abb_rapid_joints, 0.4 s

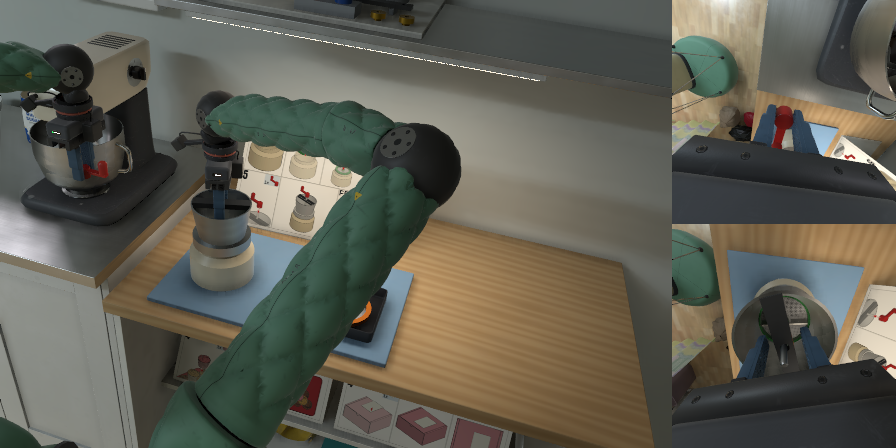R joints 140 36 -134 102 -54 74 132, 756 -208 188, 0 0 -100, 100 8 0, 45. L joints 134 28 -118 99 -53 82 -46, 735 61 255, 0 0 -100, 97 -25 0, 23. Torso joints 492. Camera -309 -424 872, 84 -2 -55, 4 -100 9
T_ROB_R: MoveAbsJ [139.9,35.6,-134.3,102.4,-53.7,74.4,131.5], vmax, fine, tool0;
T_ROB_R: g_MoveTo 44.9;
T_ROB_L: MoveAbsJ [134.4,28.2,-117.8,98.6,-53.0,82.1,-46.4], vmax, fine, tool0;
T_ROB_L: g_MoveTo 23.1;
Set_torso [491.5];

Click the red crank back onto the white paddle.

T_ROB_R: MoveAbsJ [139.8,35.8,-134.0,102.2,-53.7,74.8,130.3], vmax, fine, tool0;
T_ROB_R: g_MoveTo 53.8;
T_ROB_L: g_MoveTo 0.0;
